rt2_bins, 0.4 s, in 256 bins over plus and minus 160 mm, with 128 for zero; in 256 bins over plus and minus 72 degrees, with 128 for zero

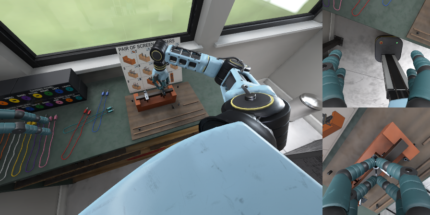R 473 -309 142, -1 -4 -100, -92 -39 2, 0, tips 18 -7 130, 19 6 130, -19 6 130, -19 -5 130. L 361 199 379, 0 0 -100, 0 -100 0, 112, tips 19 66 131, 19 -66 131, -19 -66 131, -19 66 131. Base. Head -36 58. Camera 109 -41 629, 42 -31 -85, -59 -81 0

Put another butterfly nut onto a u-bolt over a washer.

0 128 128 126 127 127 128 253 128 116 132 128 146 137 128 145 136 128 111 136 128 128 128 128 128 128 0 128 128 128 128 128 128 128 128 128 128 128 128 128 128 128 128 128
